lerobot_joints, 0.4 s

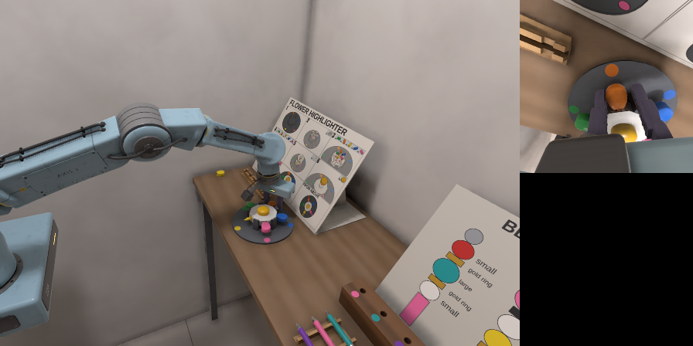R joints 7 67 17 50 -33 68 -48, 774 14 38, 10 7 -99, 59 -81 0, 31. Torso joints 501. Base. Camera 403 -667 596, 38 77 -51, 90 -43 3
{"j1.pos": 6.5, "j2.pos": 67.3, "j3.pos": 17.4, "j4.pos": 50.3, "j5.pos": -32.7, "j6.pos": 68.2, "j7.pos": -48.3, "grip.pos": 44, "t1.pos": 500.8, "forward.pos": 0.0, "left.pos": 0.0, "turn_left.pos": 0.0}

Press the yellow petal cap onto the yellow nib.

{"j1.pos": 6.4, "j2.pos": 66.7, "j3.pos": 17.3, "j4.pos": 50.9, "j5.pos": -32.6, "j6.pos": 68.2, "j7.pos": -48.0, "grip.pos": 44, "t1.pos": 500.8, "forward.pos": 0.1, "left.pos": 0.0, "turn_left.pos": 0.0}
